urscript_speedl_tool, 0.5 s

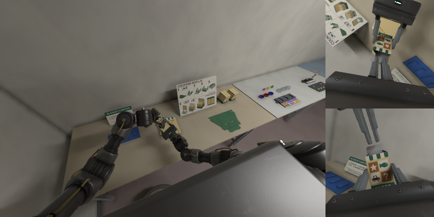R -18 650 439, -67 -24 70, 72 -47 52, 60. L -54 573 421, 16 79 59, -67 52 -52, 9. Base. Camera 1634, 0 75 66, 100 0 0

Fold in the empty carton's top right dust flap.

speedl(in_tool([0.007, -0.017, 0.010, 0.12, -0.12, 0.40]), a=5) # right
rq_move(121) # right
speedl(in_tool([-0.036, -0.026, 0.004, 0.36, 0.25, -1.15]), a=5) # left
rq_move(233) # left
set_base([0.000, 0.000, 0.000])
